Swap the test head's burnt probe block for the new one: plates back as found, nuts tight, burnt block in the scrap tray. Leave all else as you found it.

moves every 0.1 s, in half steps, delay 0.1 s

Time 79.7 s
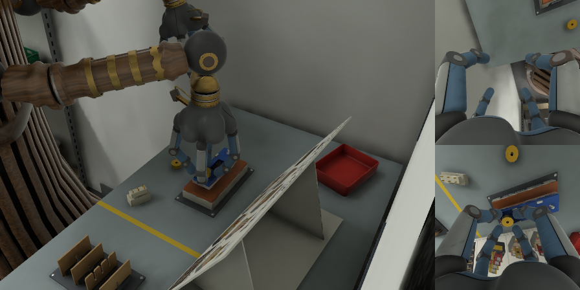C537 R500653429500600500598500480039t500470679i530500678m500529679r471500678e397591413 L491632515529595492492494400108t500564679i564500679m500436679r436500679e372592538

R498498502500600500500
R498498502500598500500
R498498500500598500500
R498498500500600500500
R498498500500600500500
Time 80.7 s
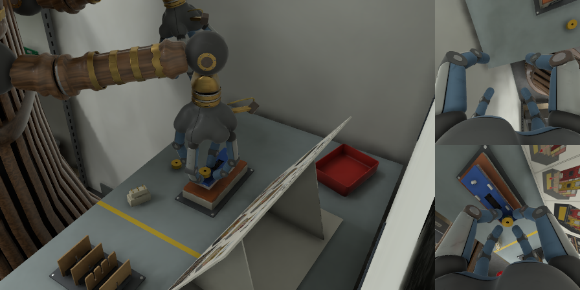C537 R500653429499600500446500416039t500470679i530500678m500529679r471500678e397591427 L491632515529595492492494400108t500564679i564500679m500436679r436500679e372592538

R498502500500550500500
R498502500498534498500
hold
R496500500500502500500
hold
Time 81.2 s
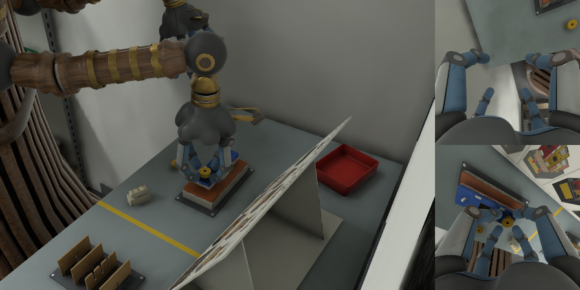C537 R500654429500600500426500433039t500470679i530500678m500529679r471500678e396591429 L491632515529595492492494400108t500564679i564500679m500436679r436500679e372592538

hold
Rt500504500i496500500m500495500r504500500
Rt500510500i490500500m500490500r509500500
Rt500511500i489500500m500488500r511500500
Rt500501499i498500499m500497498r502500499
Rt500503498i495500497m500494496r505500497
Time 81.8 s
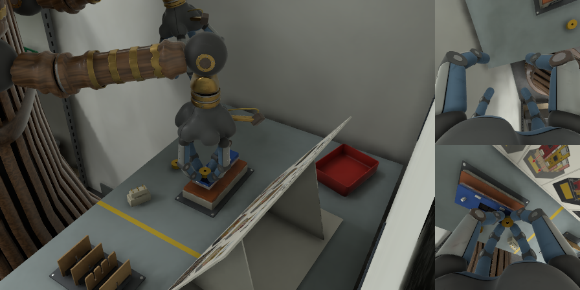C537 R500654429500600500426500432025t500478679i523500679m500522680r478500679e396591429 L491632515529595492492494400108t500564679i564500679m500436679r436500679e372592538

Rt500506495i491500494m500490493r509500494
R498498500500494500500t500508496i490500495m500489495
R498498500500478500500
R500496500500456500500t500506497m500491496e501500482
R498496502500428500500m501491496
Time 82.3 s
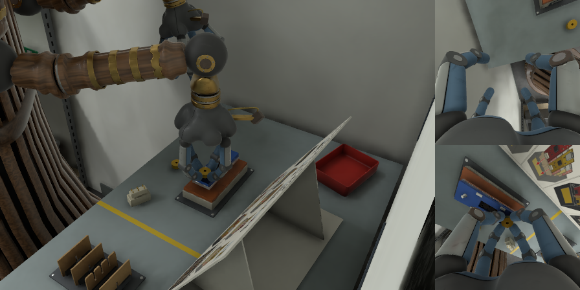C537 R500654429500600500435500424022t500478678i521500677m499520678r479499677e396591429 L492632515529595492492494400108t500564679i564500679m500436679r436500679e372592538

R498496500500408500500i492499496r508502496
R498498500500402500500
R498498500500402500500
R498496502502402500500i492498496m503491495
R498498502502400500500
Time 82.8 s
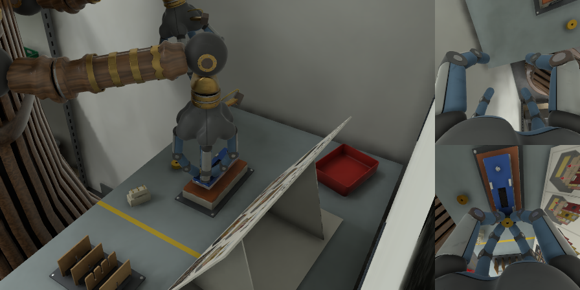C537 R500654429500600500516500401022t500479677i521501677m498520678r479499677e396591422 L491632515529595492492494400108t500564679i564500679m500436679r436500679e372592538

R498498500500400500500
R498496500500402500500
R498496502500400500500
R498498502500398500500
R498498500500396500500
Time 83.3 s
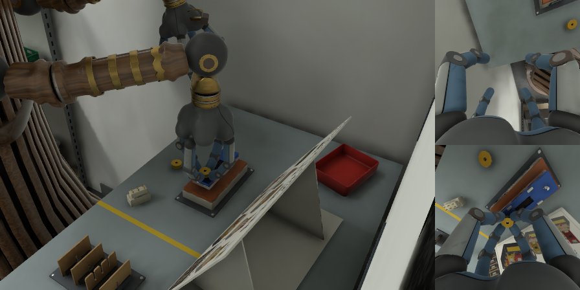C537 R500654429500600500590500456022t500479677i521500677m499520678r479499677e397591417 L492632515529595492492494400108t500564679i564500679m500436679r436500679e372592538

R498496500500396500500e504498468
R498496500500398500500
R498498500500398500500i491497496m503491496
R496498500500396500500
R496496500500396500500
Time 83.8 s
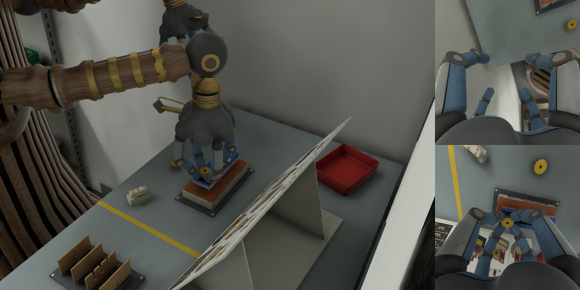C537 R500654429500600500586500551022t500479677i521500678m500520678r480500677e398590409 L492632515529595492492494400108t500564679i564500679m500436679r436500679e372592538

R498498500500396500500
R498498500500396500500m502490495
R496498500500398500500e510494458
R496498500500398500500i491499495r507500497
R498498500500396500500
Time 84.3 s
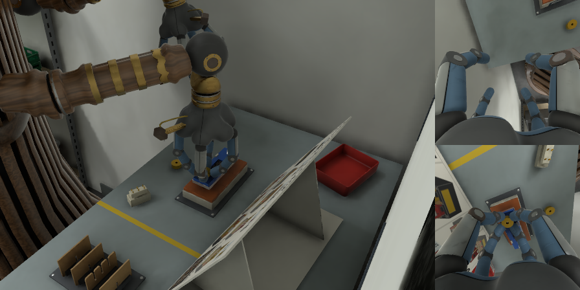C537 R500654429500600500505500600022t500479677i521499678m500521678r479500677e400589400 L491632515529595492492494400108t500564679i564500679m500436679r436500679e372592538

R498498500500396500500
R498498498500396498500
R498498498500398498500
R498498498500398500500
R498498498500396500500
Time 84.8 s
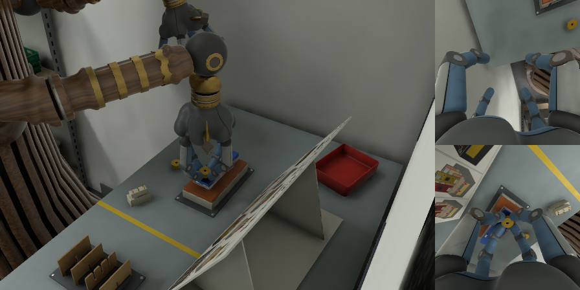C537 R500654429500600500419500559022t500479677i521499677m500521678r479499677e405586387 L491632515529595492492494400108t500564679i564500679m500436679r436500679e372592538

R498498500500396500500
R498496500500404500500e537472432
R498496498502442498500
R498498498502480498500
hold
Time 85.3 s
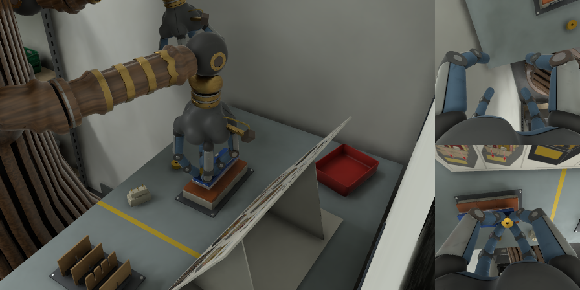C537 R500654429500600500401500487022t500479677i520499677m500520678r479499678e413581372 L492632515529595492492494400108t500564679i564500679m500436679r436500679e372592538

Ri493499497m501491495r508501496
Rt500504498i495499497m501493496r506501497
R498496500t500501499i498500499m500498499r502500499
R498494500498504500500t500499500i501500500m500501500r499500500
R498496500498508500500t500499500i501500500m500501500r499500500
R498496500500518500500t500498500i502500500m500502500r499500500
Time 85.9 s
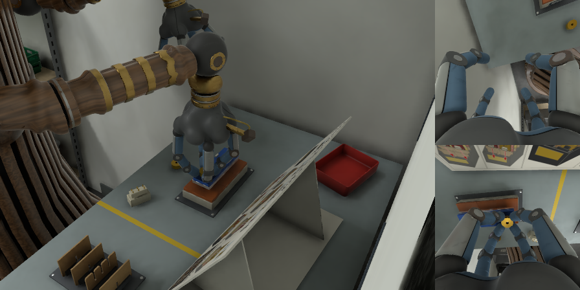C537 R500653429500600500401500487024t500478678i521499677m500522678r478499678e413580372 L492632515529595492492494400108t500564679i564500679m500436679r436500679e372592538

R498498502500552500500t500497500i503500500m500502500r498500500
R498498502500586500500t500495500i505500500m500506500r496500499
R498498502500602500500i505500501m500506500r495500500
R498498502500606500500t500496501i505501501
R498498502498606500500
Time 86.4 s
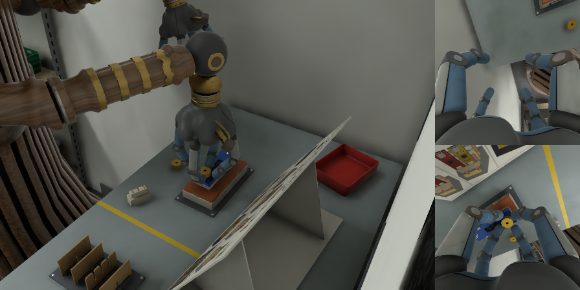C537 R500653429500600501415500553036t500472678i527499678m500528678r472500678e405586386 L491632515529595492492494400108t500564679i564500679m500436679r436500679e372592538

R498498502498604500500
R498498502500604500500i501500501
R498500502500604502500
R498500502500604502500
R498498502498604500500
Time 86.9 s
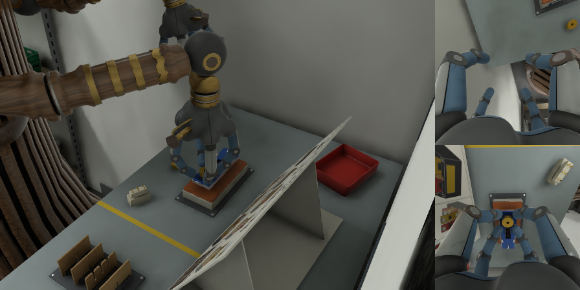C537 R500653429500600501489499599039t500471679i529500679m500529678r471500678e401589397 L491632515529595492492494400108t500564679i564500679m500436679r436500679e372592538

R498498502498604500500
R498498502500604500500
R498498500500606500500
R498498500500604500500
R498500500500602500500
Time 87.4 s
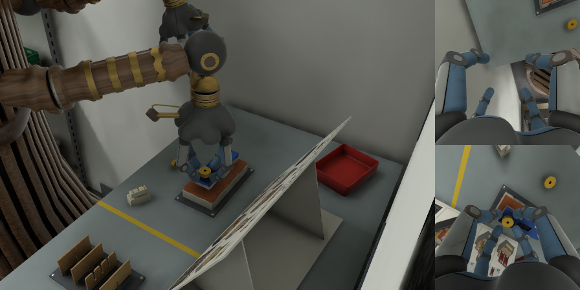C537 R500653429500600500578500563039t500471679i529500679m500529678r471500678e398590407 L491632515529595492492494400108t500564679i564500679m500436679r436500679e372592538

R498500500500600500500
R498498502500600500500e499502520
R498498502500600500500
R498498500500600500500
R498498500500600500500
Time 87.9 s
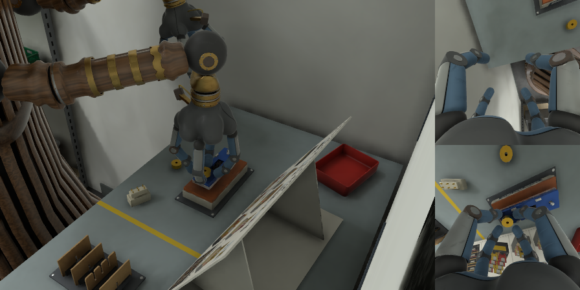C537 R500653429500600500596500471039t500471679i529500679m500529678r471500678e397591414 L491632515529595492492494400108t500564679i564500679m500436679r436500679e372592538

R498498502500600500500
R498498502500600500500
R498500500500600500500
R498500500500598500500
R498498500500598500500
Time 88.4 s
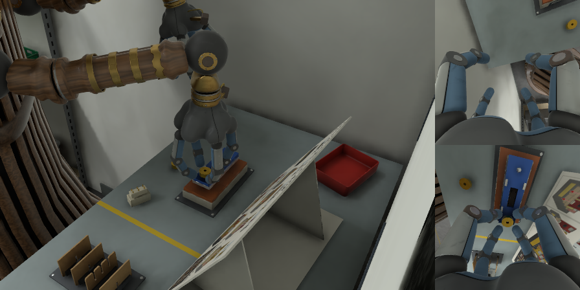C537 R500653429500600500532500405039t500471679i529500679m500529678r471500678e397591421 L491632515529595492492494400108t500564679i564500679m500436679r436500679e372592538

R498498500500600498500
R498498500500594498500
R498500500500582500500
R498500500500566500500
R498500502500548500500
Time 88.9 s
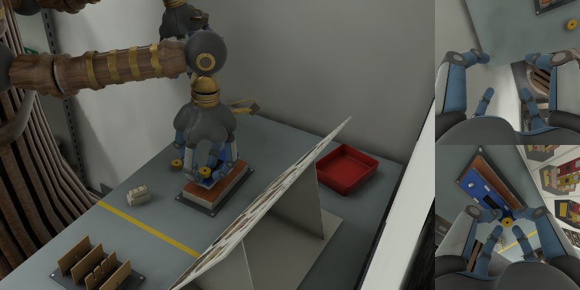C537 R500653429500600500441500419039t500471679i529500679m500529678r471500678e396591428 L491632515529595492492494400108t500564679i564500679m500436679r436500679e372592538

R498500502500532500500
R498500500
hold
R498500500500500500500
hold
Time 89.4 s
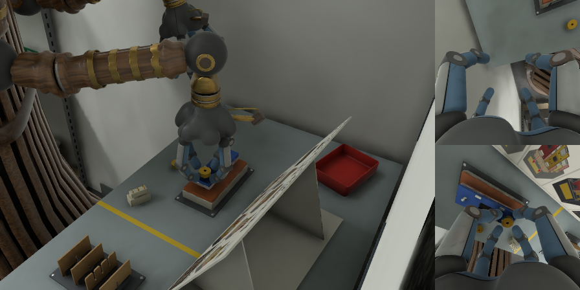C537 R500654429500600500426500433039t500471679i529500679m500529678r471500678e396591429 L491632515529595492492494400108t500564679i564500679m500436679r436500679e372592538

hold
Rt500504501i494500500m500496501r504500501
Rt500510501i489500500m500490501r509500501
Rt500512500i488500500m500488500r512500500
Rt500504498i494500498m500495498r505500498
Rt500506496i491500495m500492495r508500495
Rt500509494i487500492m500487492r512500492
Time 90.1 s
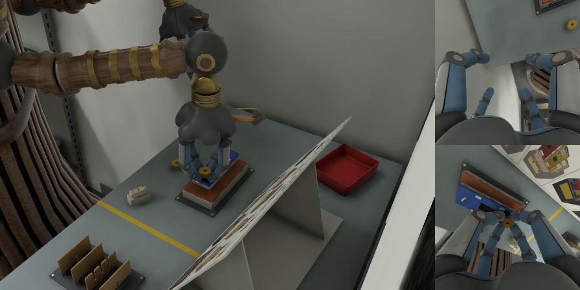C537 R500654429500600500426500433024t500478680i522500680m500522680r478500680e396591429 L491632515529595492492494400108t500564679i564500679m500436679r436500679e372592538

R498498500500492500500t500508496m500488494r512500494
R496496500500478500500
R496496500500456500500
R498496502500428500500m501490495e501500476
R498496502500408500500
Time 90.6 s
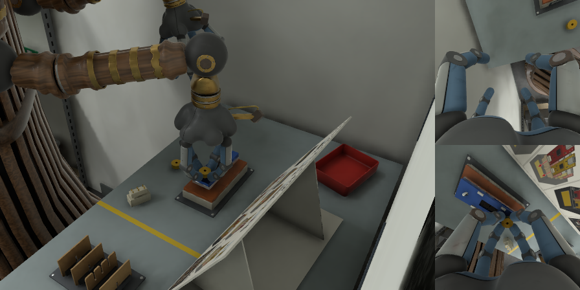C537 R500654429500600500439500420022t500479678i520501679m499521678r479499678e396591428 L492632515529595492492494400108t500564679i564500679m500436679r436500679e372592538

R498496500500402500500
R498496500500402500500i488497494m502490495r510503495
R498496500500402500500
R498496500500402500500
R498496500500402500500
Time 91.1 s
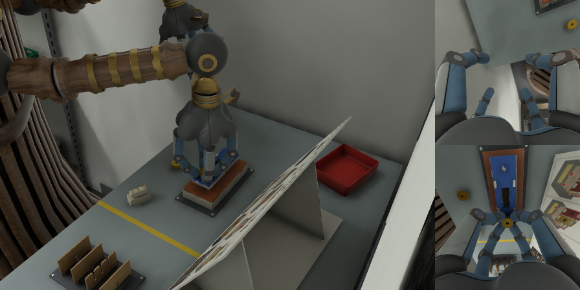C537 R500654429500600500526500403022t500479678i520501679m499521678r479499678e397591421 L491632515529595492492494400108t500564679i564500679m500436679r436500679e372592538

R498496500500400500500
R498496500500398500500
R498496500500398500500
R498496500500398500500i488496493m503490495
R498496500500396500500e506498468
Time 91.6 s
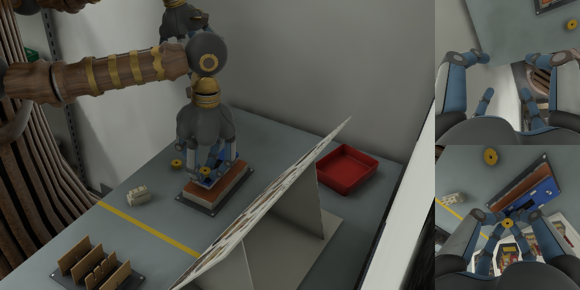C537 R500654429500600500594500465022t500479678i521501679m499521678r479500678e397591415 L491632515529595492492494400108t500564679i564500679m500436679r436500679e372592538

R498496500500396500500
R498496500500396500500
R498496500502398500500
R498496500500398500500
R498496500500396500500i488499494r509501495
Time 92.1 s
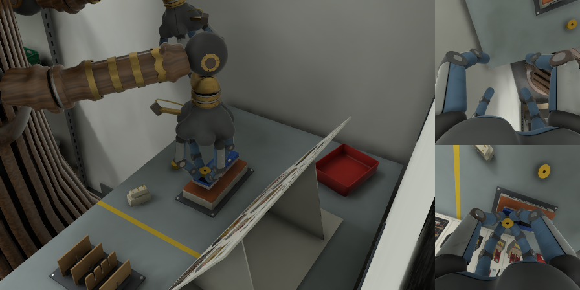C537 R500654429500600500581500559022t500479678i521499678m501521678r479500678e399590407 L491632515529595492492494400108t500564679i564500679m500436679r436500679e372592538

R498496500500396500500
R498496500500396498500
R498496500500396498500e510492456
R498496500500398500500
R498496500500398500500
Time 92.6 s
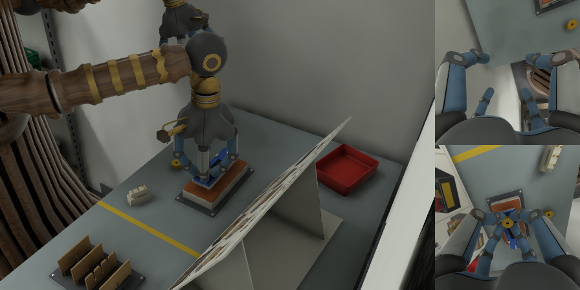C537 R500654429500600500495500600022t500479678i521499678m501521678r479500678e401589398 L491632515529595492492494400108t500564679i564500679m500436679r436500679e372592538

R498496500500396500500
R498496500500396500500m501490495r509500496
R498496500500398498500
R498496500502398498500
R498496500500396500500e533476432
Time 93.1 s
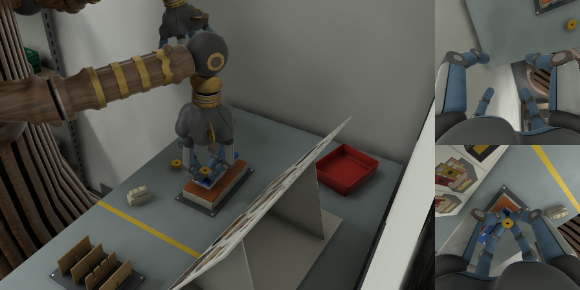C537 R500654429500600500414500551022t500480678i520499678m500521678r479500678e406586385 L492632515529595492492494400108t500564679i564500679m500436679r436500679e372592538

R498496500500404500500
R498496500500440500500
hold
hold
hold
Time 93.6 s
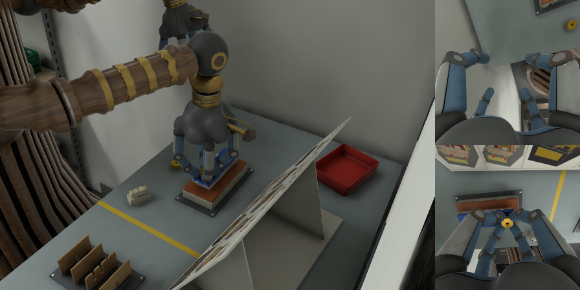C537 R500654429499600500401499486022t500480678i520499678m500521678r479500679e413581373 L492632515529595492492494400108t500564679i564500679m500436679r436500679e372592538

Rt500504498i494500497m501495497r505500497
Rt500501500i500501500m499500500r501500500
R498496500500506500500t500499500i501500500m500501500r499500500
R498496500500518500500t500498500i502500500m500501500r499500500
R496496502500554498500t500498499i502500499m500502499r498500499
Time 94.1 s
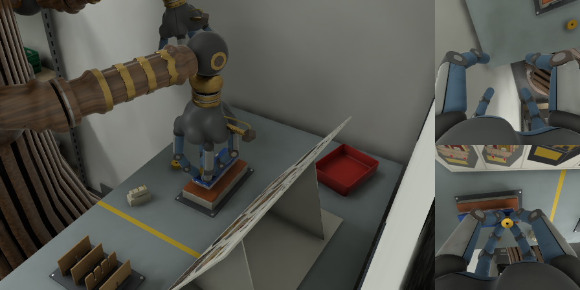C537 R500653429499600500401499489024t500478679i521500679m499522679r477500679e412581373 L492632515529595492492494400108t500564679i564500679m500436679r436500679e372592538

R496498502500590498500t500497499i503500499m500503499r498500499
R498498502500604500500t500494500i507500500m500507500r494500499
R500498504500608502500i507500501r494500500
R498498502498608502500t500496501m500504501r496500501
R498500502498608500500
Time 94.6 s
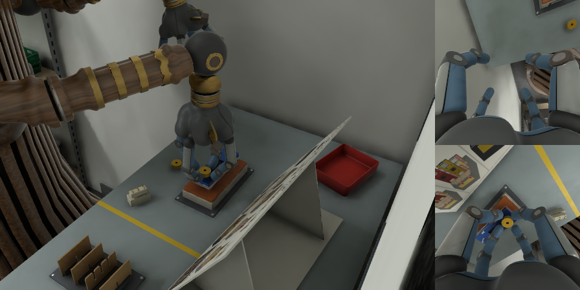C537 R500653429500600501422499563037t500472678i527500678m500528678r471500678e405586387 L491632515529595492492494400108t500564679i564500679m500436679r436500679e372592538

R498500502498608500500
R498498502500606500500
R498498500500604500500
R498498502500604500500
R498498502500602502500
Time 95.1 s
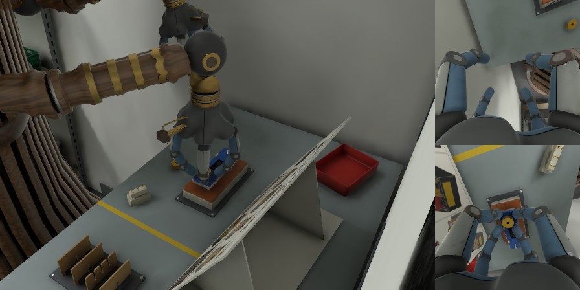C537 R500653429500600500523500597040t500471679i529500679m500530679r470500679e399590402 L491632515529595492492494400108t500564679i564500679m500436679r436500679e372592538

R498498502500602502500
R498498500500602500500
R498500500500602500500
R498500500500602500500
R498498500498602500500
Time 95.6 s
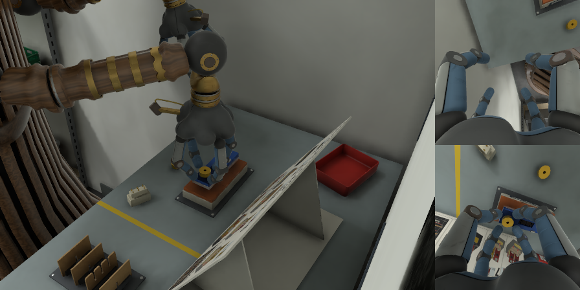C537 R500653429500600501590500544040t500471679i529500679m500530679r470500679e398591410 L492632515529595492492494400108t500564679i564500679m500436679r436500679e372592538

R498498502500602500500e499502520
R498498502500604500500
R498498500500604500500
R498498500500602500500
R498498500500602500500
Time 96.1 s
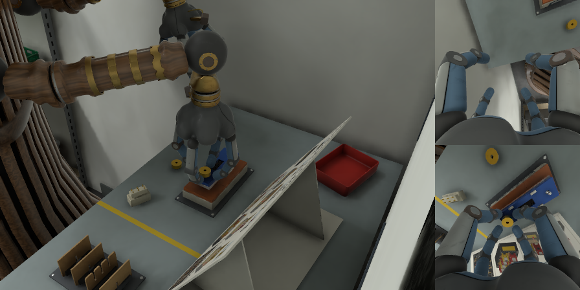C537 R500653429500600500586500450040t500471679i529500679m500530679r470500679e397591416 L491632515529595492492494400108t500564679i564500679m500436679r436500679e372592538

R498500502500602500500
R498500502500602500500
R498498500500602500500
R498498500500602500500
R498498502500602500500
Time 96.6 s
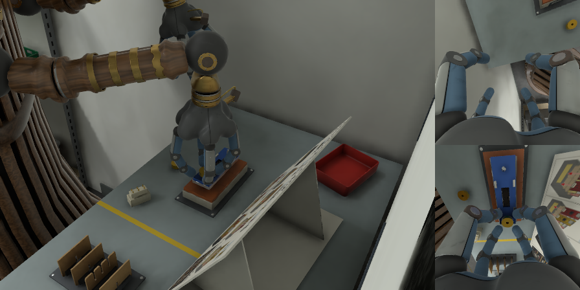C537 R500653429500600500506500400040t500471679i529500679m500530679r470500679e397591423 L491632515529595492492494400108t500564679i564500679m500436679r436500679e372592538

R498500502500600500500
R498500500500594500500
R496500500498586500500e498500506
R498500500498564500500
R498498500500530498500
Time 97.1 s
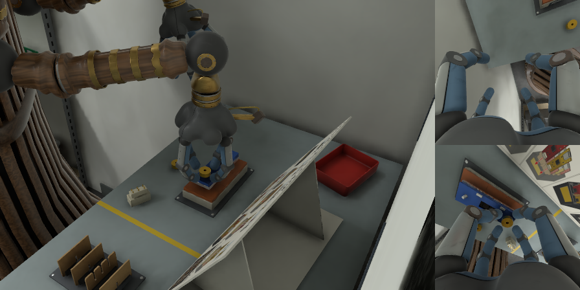C537 R500653429499600500425500434040t500471679i529500679m500530679r470500679e397591428 L491632515529595492492494400108t500564679i564500679m500436679r436500679e372592538

R498498500
R498500502500500500500
hold
R498498500
Rt500506500i495500500m500494500r506500500
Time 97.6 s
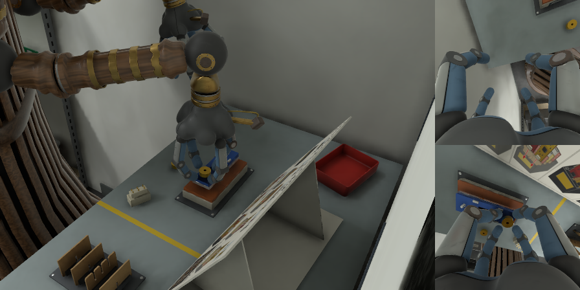C537 R500653429500600500416500445040t500471679i529500679m500530679r470500679e396591429 L491632515529595492492494400108t500564679i564500679m500436679r436500679e372592538

Rt500512500i489500500m500488500r512500500
Ri488500500m500488500r512500500
Rt500503498i495500498m500494497r506500497
Rt500505496i494500496m500493495r507500495
Rt500508495i490500493m501489493r511500493
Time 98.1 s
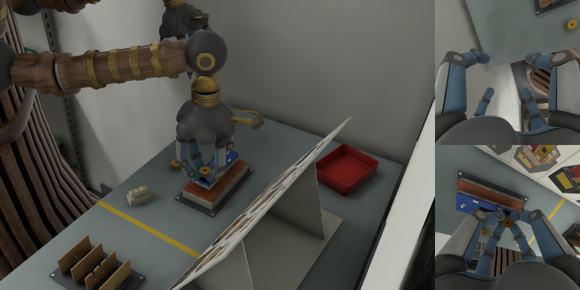C537 R500653429500600500416500445024t500478680i522500680m499522680r478500680e396591429 L491632515529595492492494400108t500564679i564500679m500436679r436500679e372592538

R498498500500492500500m501490494r510500494
R498496500500476500500t500507496i491500495
R498496500500452500500m500491495
R498496500500422500500
R498496500500404500500
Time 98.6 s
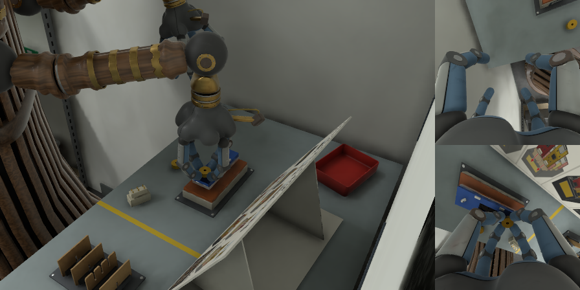C537 R500654429500600500429500430023t500479678i521500678m500521678r479500678e396591428 L492632515529595492492494400108t500564679i564500679m500436679r436500679e372592538

R498496500500400500500
R498496500500398500500
R498496500500398500500
R498496500500398500500
R498496500500400500500e504498470
